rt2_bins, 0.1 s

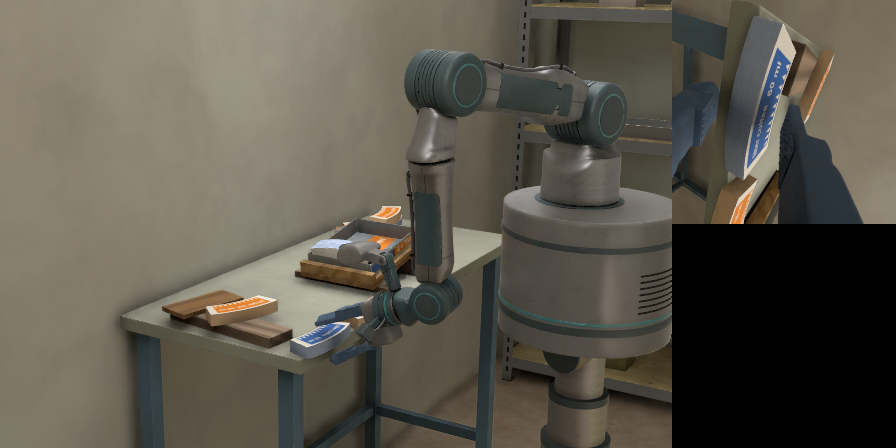R 236 482 44, 88 30 -38, 36 11 93, 59. Camera -1168 1607 704, 75 -61 -25, -63 -77 1

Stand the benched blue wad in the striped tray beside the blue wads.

0 128 128 128 129 127 128 202
